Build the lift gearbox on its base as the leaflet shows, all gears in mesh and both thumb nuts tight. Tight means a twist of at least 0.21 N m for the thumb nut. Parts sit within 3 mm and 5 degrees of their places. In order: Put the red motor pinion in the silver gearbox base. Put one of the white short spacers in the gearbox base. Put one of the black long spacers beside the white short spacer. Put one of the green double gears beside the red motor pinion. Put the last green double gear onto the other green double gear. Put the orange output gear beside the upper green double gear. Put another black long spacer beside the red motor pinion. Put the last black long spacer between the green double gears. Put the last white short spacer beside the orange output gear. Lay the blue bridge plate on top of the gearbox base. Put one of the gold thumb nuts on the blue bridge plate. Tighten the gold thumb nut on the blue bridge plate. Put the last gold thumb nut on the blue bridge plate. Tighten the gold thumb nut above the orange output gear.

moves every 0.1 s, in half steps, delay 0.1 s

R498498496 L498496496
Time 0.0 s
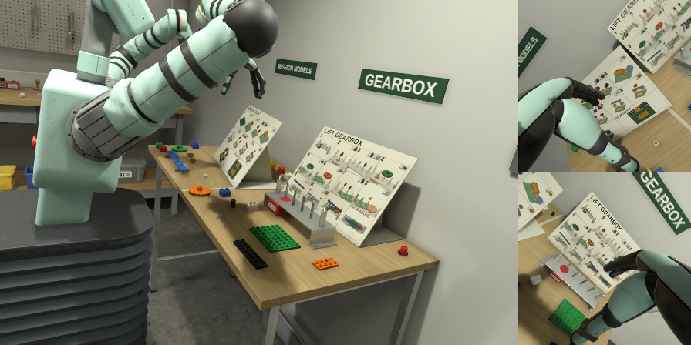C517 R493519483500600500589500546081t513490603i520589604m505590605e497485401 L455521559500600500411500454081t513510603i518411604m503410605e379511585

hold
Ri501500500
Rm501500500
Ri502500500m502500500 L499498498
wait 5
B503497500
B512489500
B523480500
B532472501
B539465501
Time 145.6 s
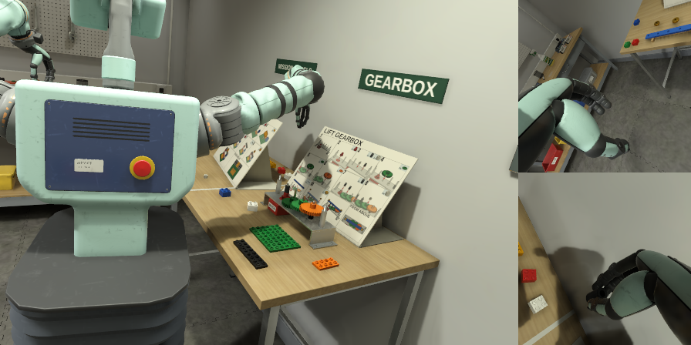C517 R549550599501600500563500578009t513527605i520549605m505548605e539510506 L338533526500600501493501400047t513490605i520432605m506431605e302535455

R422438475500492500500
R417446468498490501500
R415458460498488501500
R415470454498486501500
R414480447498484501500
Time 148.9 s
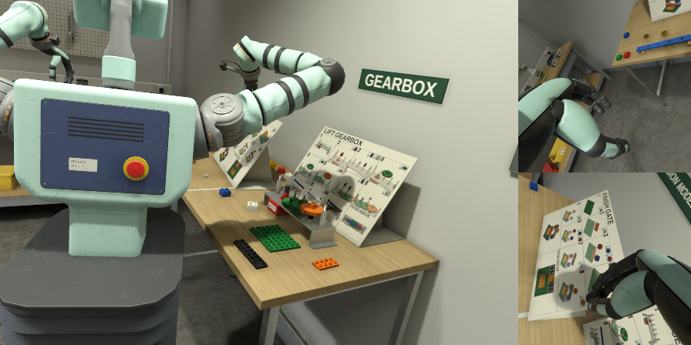C517 R499536553500600500534500594009t512527605i520549605m505548605e548502485 L349533536500600501482501402047t513490605i520432605m506431605e305535469

B500504441
B501504436
B501504432
B501505428
B501506425
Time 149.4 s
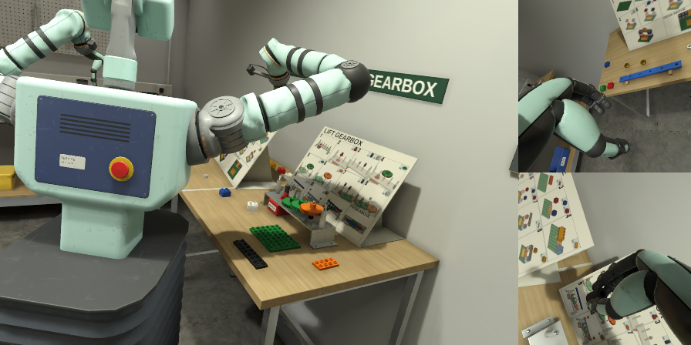C517 R526536534500600500556500583009t512527605i520549605m505548605e556502457 L376533553500600501458501409047t513490605i520432605m506431605e316535497

B501506422
B501505420
B501505419
B501506419
B501506420
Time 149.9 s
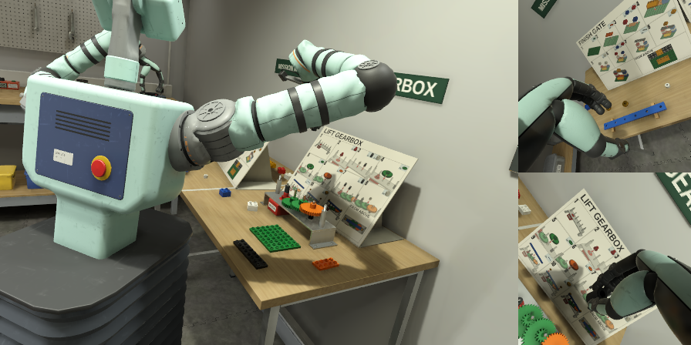C517 R551536501500600500579500562009t512528605i520549605m505548605e556502419 L414533565501600501433501426047t513490605i520432605m506431605e339535529

B501505421
B501505424
B501505427
B500505431
B500505436
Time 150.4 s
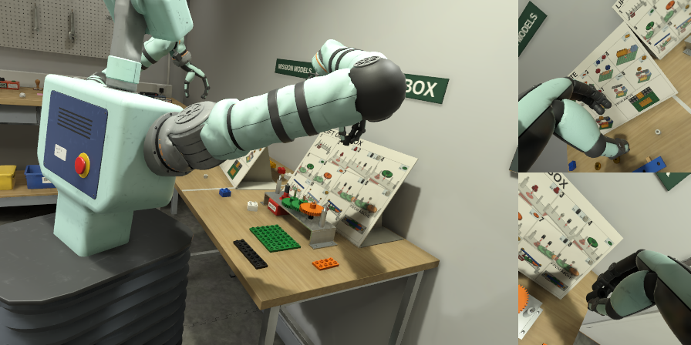C517 R565536463500600500593500536009t512528605i520549605m505548605e546502383 L453533564501600500414501449047t513490605i520432605m506431605e371535553

B501504441
B501504447
B500503454
B500503460
B501502467
